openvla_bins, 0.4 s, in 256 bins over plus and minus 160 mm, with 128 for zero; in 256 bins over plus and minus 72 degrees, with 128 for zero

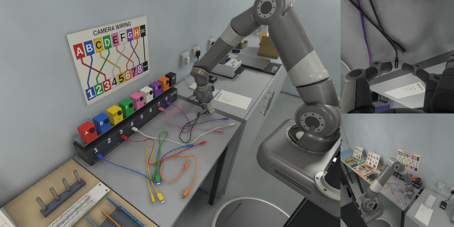R 206 -18 1167, 21 68 70, -40 -59 70, 21, tips 0 -24 158, 30 125 156, 0 21 160, -30 121 160. Base. Camera 1558, 1 -80 -60

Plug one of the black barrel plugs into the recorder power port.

128 138 135 128 128 128 36 128 128 128 128 128 128 128 128 128 128 128 128 128 128 128
